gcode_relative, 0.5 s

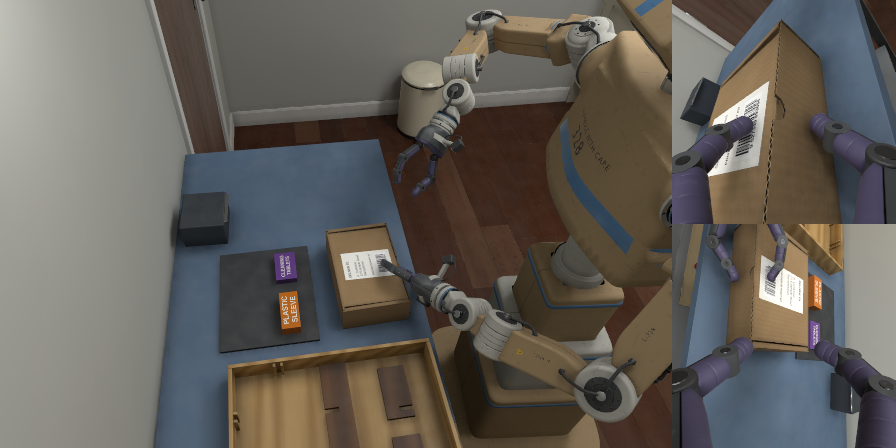R 421 -126 186, 53 62 -58, 69 8 72, 50, tips 0 -34 146, 0 33 147. L 456 19 58, 53 -77 -35, -69 -15 -70, 46, tips 0 29 146, 0 -33 147. Base. Camera 620 747 1041, -2 -66 -75, -100 4 0

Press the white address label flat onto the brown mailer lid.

T1 G91 G1 X0.1 Y-0.2 Z-0.1 A0.0 B0.0 C0.0 S50.2
T2 G91 G1 X-4.1 Y9.0 Z65.0 A-0.1 B1.5 C0.6 S58.0
T2 M100 (thumb) 0.0 9.7 -0.1
T2 M100 (index) 0.0 -16.3 0.9
